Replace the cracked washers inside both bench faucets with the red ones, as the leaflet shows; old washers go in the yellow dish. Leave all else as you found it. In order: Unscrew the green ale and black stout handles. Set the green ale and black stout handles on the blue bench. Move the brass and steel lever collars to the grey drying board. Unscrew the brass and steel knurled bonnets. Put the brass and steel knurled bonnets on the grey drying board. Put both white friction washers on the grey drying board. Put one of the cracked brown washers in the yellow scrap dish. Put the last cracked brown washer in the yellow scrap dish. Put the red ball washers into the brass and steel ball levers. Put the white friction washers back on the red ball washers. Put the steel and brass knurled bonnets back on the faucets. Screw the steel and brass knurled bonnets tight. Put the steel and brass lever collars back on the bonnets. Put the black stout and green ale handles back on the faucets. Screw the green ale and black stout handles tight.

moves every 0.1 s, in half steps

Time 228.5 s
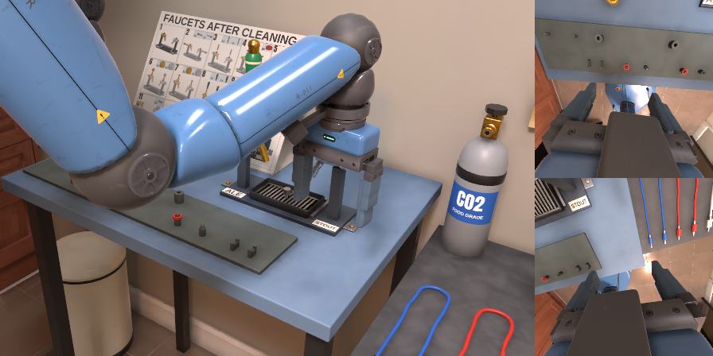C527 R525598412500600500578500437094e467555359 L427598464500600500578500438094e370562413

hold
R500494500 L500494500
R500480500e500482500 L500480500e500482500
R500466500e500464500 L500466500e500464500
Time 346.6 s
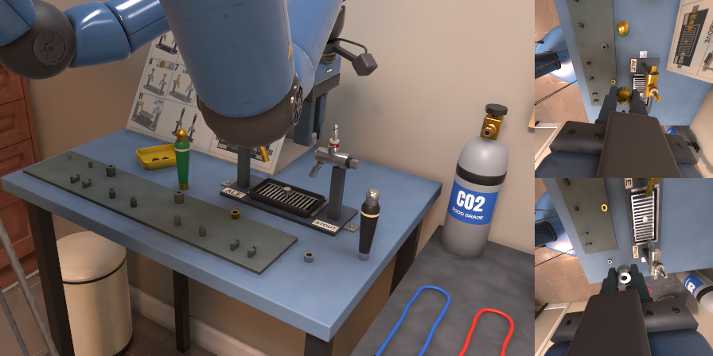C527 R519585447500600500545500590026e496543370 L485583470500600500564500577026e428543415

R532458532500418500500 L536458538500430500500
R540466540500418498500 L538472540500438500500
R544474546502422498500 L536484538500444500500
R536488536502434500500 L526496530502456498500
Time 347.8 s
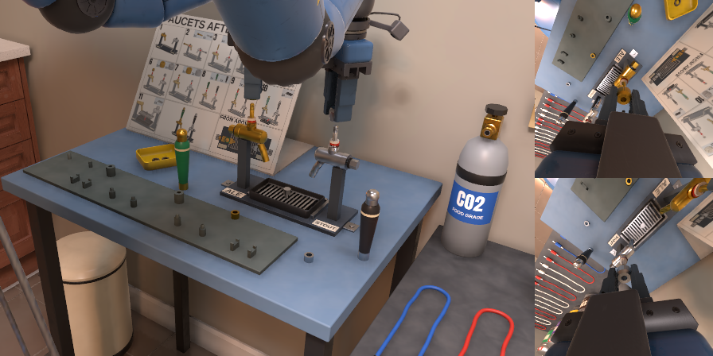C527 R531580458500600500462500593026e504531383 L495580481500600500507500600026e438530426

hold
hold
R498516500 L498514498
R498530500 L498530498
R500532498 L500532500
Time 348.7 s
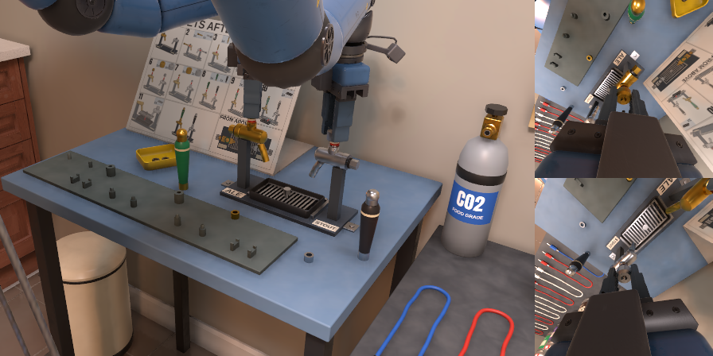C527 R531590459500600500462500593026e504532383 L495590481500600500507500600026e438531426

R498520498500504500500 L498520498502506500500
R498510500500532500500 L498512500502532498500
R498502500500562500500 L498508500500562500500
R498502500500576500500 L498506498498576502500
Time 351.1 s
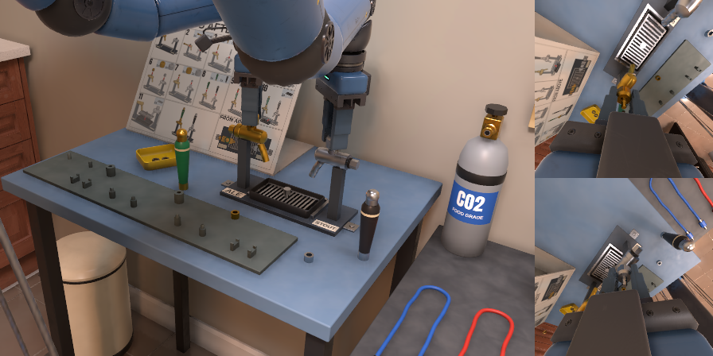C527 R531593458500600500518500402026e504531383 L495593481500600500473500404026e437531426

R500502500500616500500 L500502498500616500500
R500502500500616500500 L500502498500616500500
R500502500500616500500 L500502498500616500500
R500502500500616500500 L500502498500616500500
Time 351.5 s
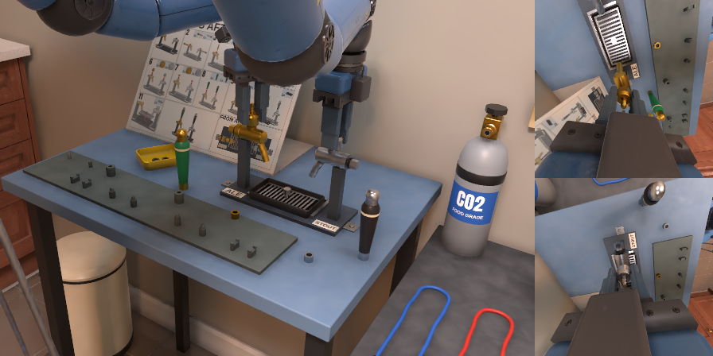C527 R531593458500600500436500424026e504531383 L495593481500600500408500460026e438531426

R500502500500616500500 L500502498500618500500
R500502500500616500500 L500502498500618500500
R500502500500608500510 L500502498500608500511
R500502500500568500500 L500502498500566500500
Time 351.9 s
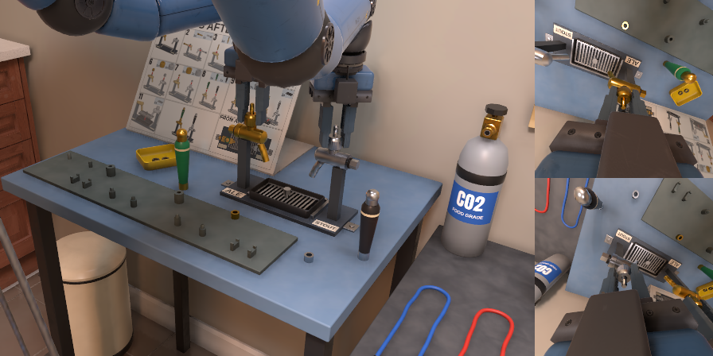C527 R531593458500600500400500499026e504532383 L495593481500600500410500544026e438531426

L500502498500522500500
L500502498500504500500
R500500500500500500500
hold
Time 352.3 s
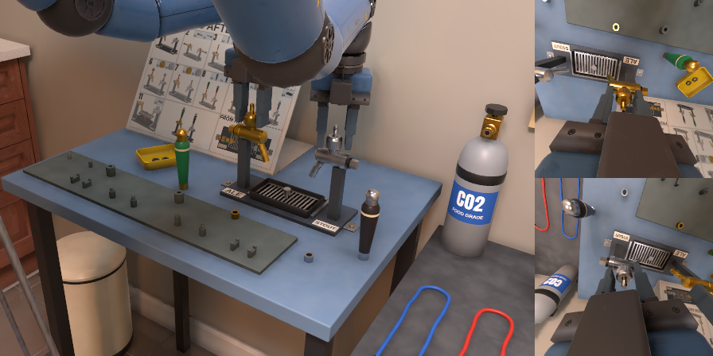C527 R531593458500600500401500510036e504532383 L495593481500600500415500553037e438531425

R500498498500492500500 L500498500500490500500
R500498500500450500500 L500498500500450500500
R500500500500406500500 L500498500500406500500
R500500500500386500500 L500498500500386500500
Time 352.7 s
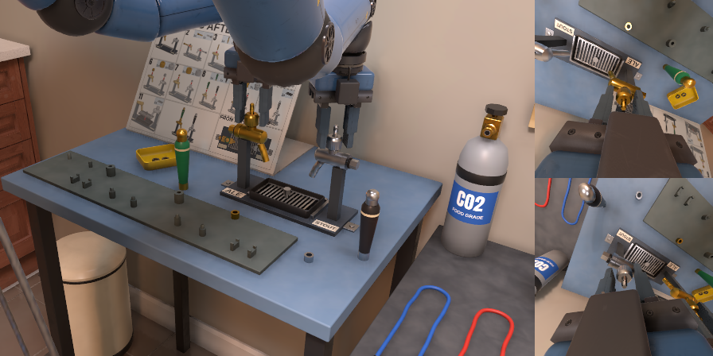C527 R531593458500600500404500473036e504531383 L495593481500600500402500519037e438531426

R500500500500384500500 L498498500500384500500
R500498500500384500500 L498498500500384500500
R498498500500382500500 L500500498500384500500
R498498500500384500500 L500500498500384500500
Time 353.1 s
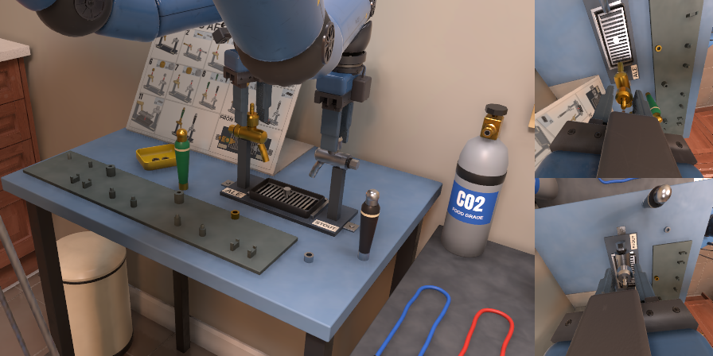C527 R531593459500600500460500408036e504531383 L495593481500600500424500435037e437531425

R500500498500384500500 L500498498500384500500
R500500498500384500500 L500498500500384502500
R500498500500384500500 L500500500500384502500
R500498500500384500500 L500500500500382500500
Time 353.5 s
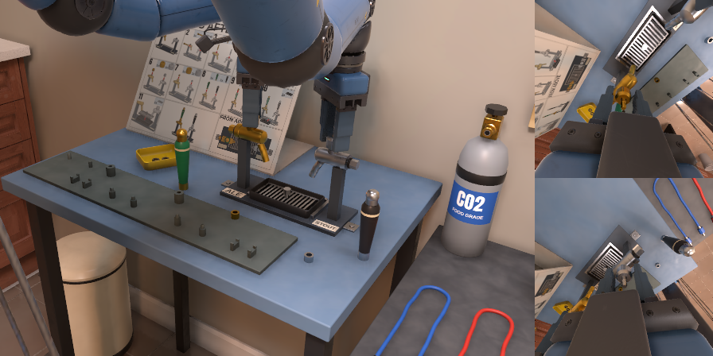C527 R531593458500600500546500411036e504532383 L495593481500600500502500400037e438531426

R500498500500384500500 L500498498500384500500
R500500500500382500500 L498498500500384500500
R500498500500382500500 L500498500502384500500
R498498498500384500500 L500500500500384500500
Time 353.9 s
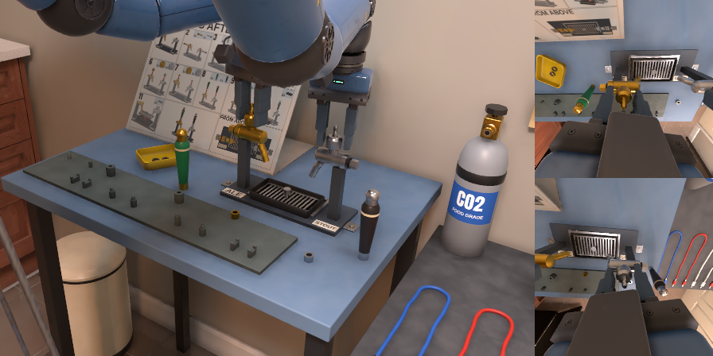C527 R531593459500600500598500481036e504532383 L495593481500600500579500439037e438531425

R498498500500384500500 L500500498500384500500
R500500500500384500500 L500498500500382500500
R500498500500384500500 L500498500500382500500
R500500498500384500500 L498498500500384500500
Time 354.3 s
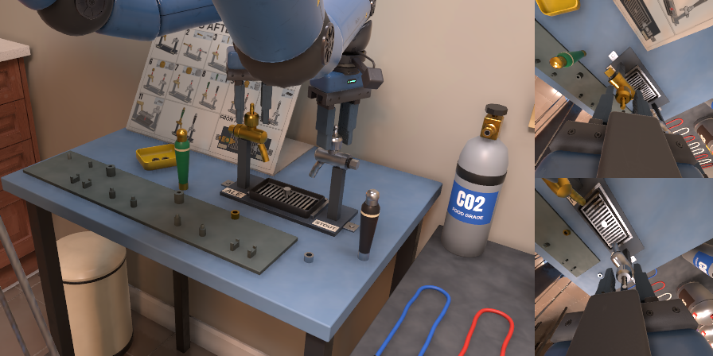C527 R531593458500600500577500564036e504532383 L495593481500600500597500524037e438531426

R500500500500384500500 L498500498500384500500
R500498500500382500500 L500500498502382500500
R500498500500384500500 L500498500502384500500
R500498498500384500500 L500498500500384500500
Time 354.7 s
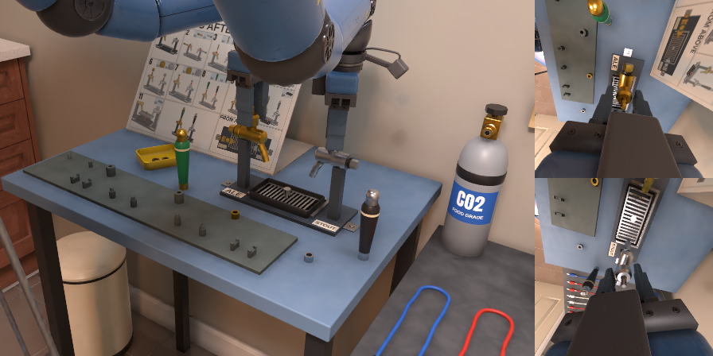C527 R531593459500600500498500600036e504531383 L495593481500600500542500591037e438531425

R500498500500384500500 L500500500500384500500
R500500500500384500500 L500500500500384500500
R498500500502392500464 L500498500500392500464
R498500498500432500500 L500498500500432500500
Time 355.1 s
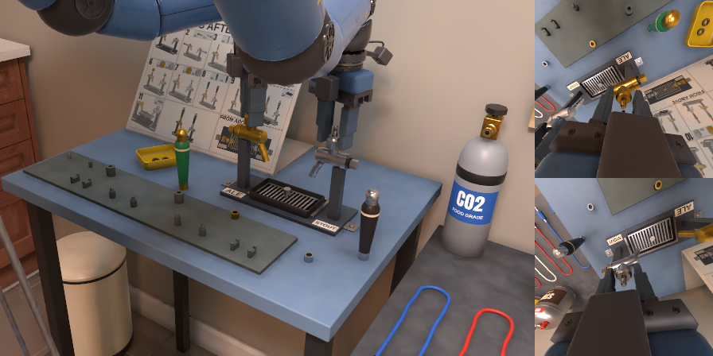C527 R531593459500600500423500563036e504531383 L495593481500600500458500591037e438531426

R500498498500476500500
R500498500
hold
hold
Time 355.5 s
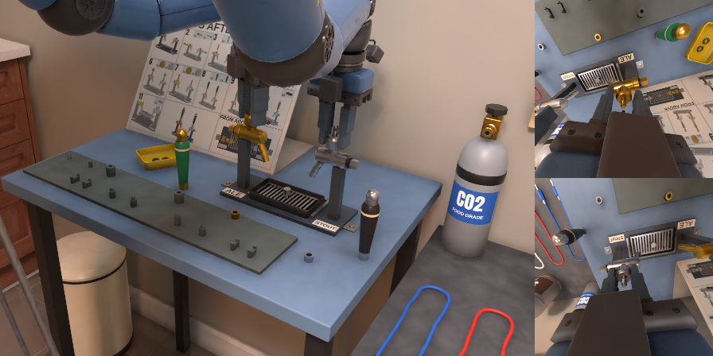C527 R531593458500600500416500555026e504531383 L495593481500600500450500586030e438531426

hold
hold
R500498500500508500500 L500500498500508500500
R500498500500550500500 L500500498500548500500
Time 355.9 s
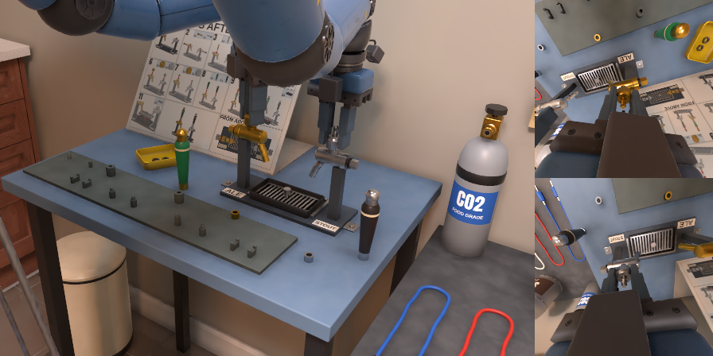C527 R531593458500600500418500557026e504531383 L495593481500600500452500588026e438531426

R500498500500594500500 L500500498500594500500
R500498500500612500500 L500500498500614500500
R500498500500616500500 L500500498500616500500
R500498500500616500500 L500500498500616500500
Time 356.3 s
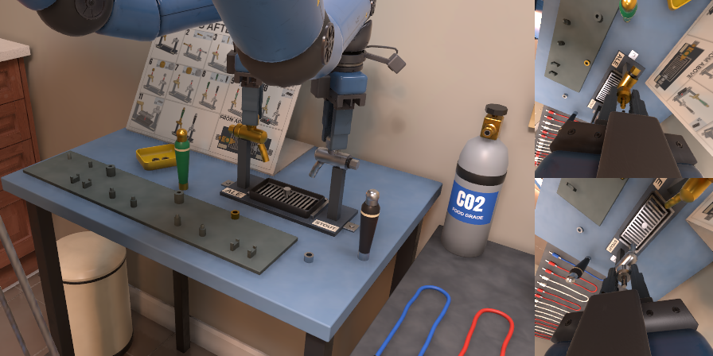C527 R531593458500600500483500599026e504531383 L495593481500600500529500596026e438531425

R500498500500616500500 L500500498500616500500
R500498500500618500500 L500500498500616500500
R500498500500618500500 L500500498498616500500
R500498500500616500500 L500500498498616500500
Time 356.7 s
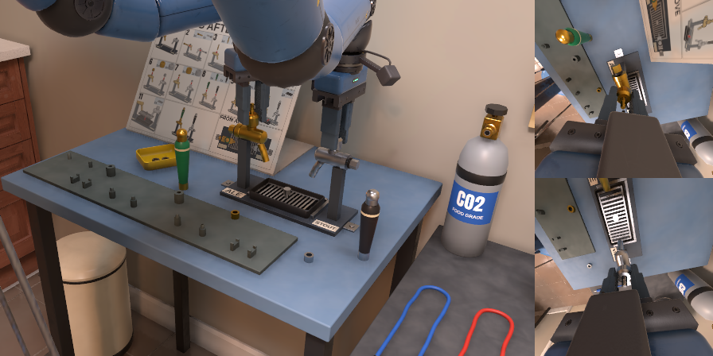C527 R531593458500600500566500575026e504532383 L495593481500600500592500539026e438531425

R500498500500616500500 L500500498500618500500
R500498500500616500500 L500500498500618500500
R500498500500618500500 L500500498498616500500
R500498500500616500500 L500500498498616500500
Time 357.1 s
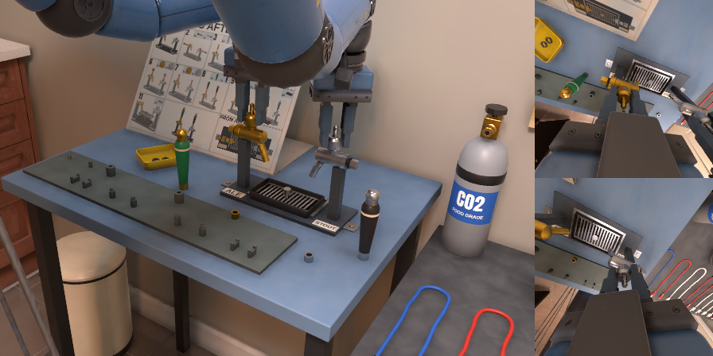C527 R531593458500600500600500496026e504532383 L495593481500600500588500452026e437531425

R500498500500616500500 L500500498500616500500
R500498500500618500500 L500500498500616500500
R500498500500616500500 L500500498500616500500
R500498500500616500500 L500500498500618500500
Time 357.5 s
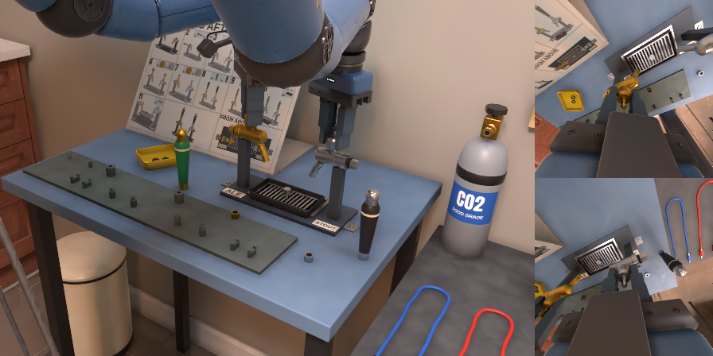C527 R531593458500600500560500420026e504532383 L495593481500600500518500402026e437531425

R500498500500616500500 L500500498500618502500
R500498500500618500500 L500500498500616502500
R500498500500616500500 L500500498500616500500
R500498500500616500500 L500500498498618500500
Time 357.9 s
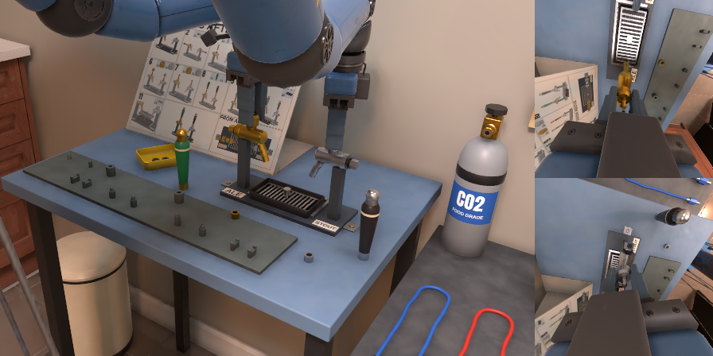C527 R531593458500600500475500403026e504532383 L495593481500600500435500424026e437531425

R500498500500616500500 L500500498498616500500
R500498500500618500500 L500500498500616500500
R500498500500618500500 L500500498500616500500
R500498500500616500500 L500500498500616500500
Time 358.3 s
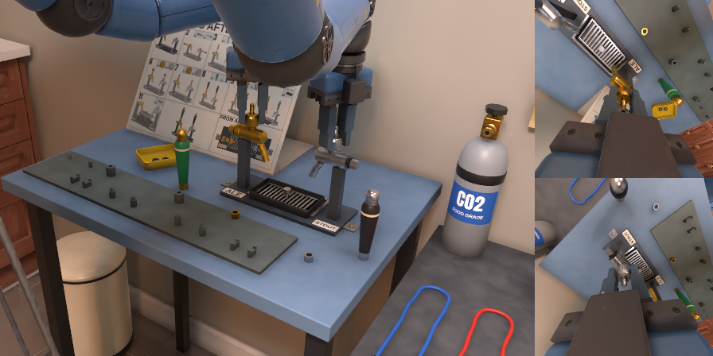C527 R531593458500600500409500459026e504532383 L495593481500600500400500503026e437531425

R500498500500608500511 L500500498500610500511
R500498500500568500500 L500500498500568500500
hold
hold
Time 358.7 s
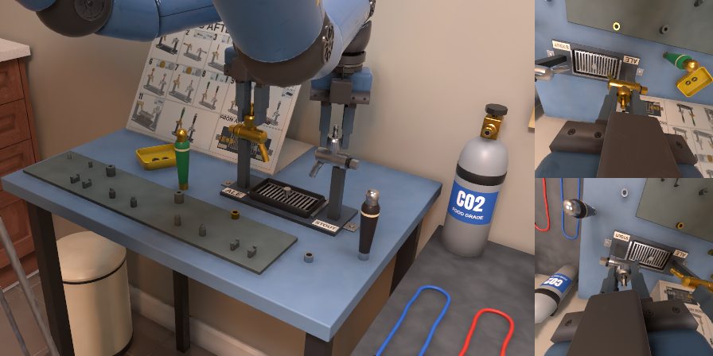C527 R531593458500600500401500510026e504532383 L495593481500600500415500553028e437531425

L500498498500500502500
L500498500
hold
R500498500500500500500
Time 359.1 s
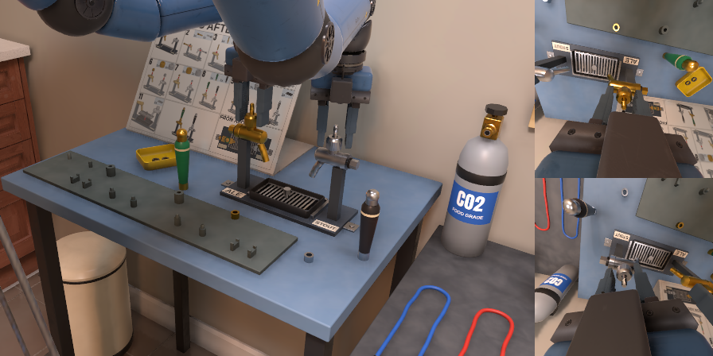C527 R531593459500600500400500510037e504531383 L495593481499600500415499553037e438531425

hold
hold
R498500498500450500500 L500498500500450498500
R498500498500400500500 L500498500500400498500
R500500500500386500500 L498500498500386500500
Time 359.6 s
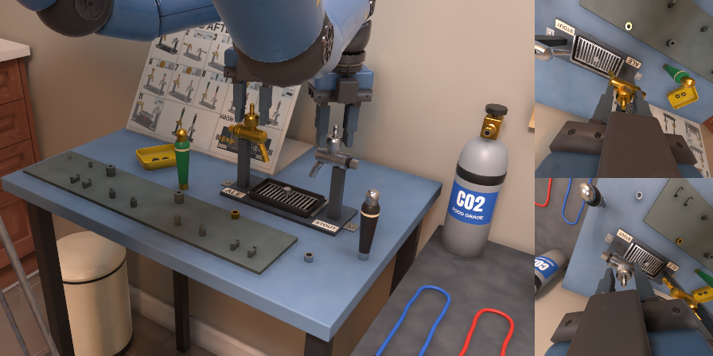C527 R531593458500600500404500473037e504532383 L495593481500600500402500518037e437531425

R500500500500384500500 L498500498500384500500
R500500500500384500500 L500500500500382500500
R500500498500384500500 L500498500500384500500
R500498500500384500500 L500498500500384500500
